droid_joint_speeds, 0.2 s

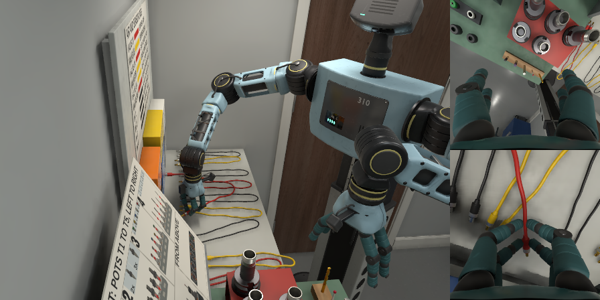R joints 60 59 -95 89 74 -60 -54, 438 -329 847, -1 0 -100, 1 100 0, 3, tips 19 -10 130, 19 9 130, -19 13 129, -19 -10 129. L joints 80 56 -63 102 -91 109 -46, 471 270 1175, 0 0 -100, 0 -100 0, 112, tips 19 66 131, 19 -66 131, -19 -66 131, -19 66 131. Torso joints 825. Base. Camera 952 484 1646, -54 -68 -49, -80 60 5

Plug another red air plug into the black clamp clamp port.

[0.15, 0.27, 0.09, 0.75, -0.14, -0.35, 0.62, 1.00, 0.000, 0.000, 0.000, 0.000, -0.006, -0.003, 0.000, 0.000, 0.000, 0.000, 0.000, 0.000, 0.00, -0.01, 0.00, -0.02, -0.01, 0.00, -0.01, 0.00, 0.000, 0.000, 0.000, 0.000, 0.000, 0.000, 0.000, 0.000, 0.000, 0.000, 0.000, 0.000, 0.000, 0.000, 0.000, 0.00]
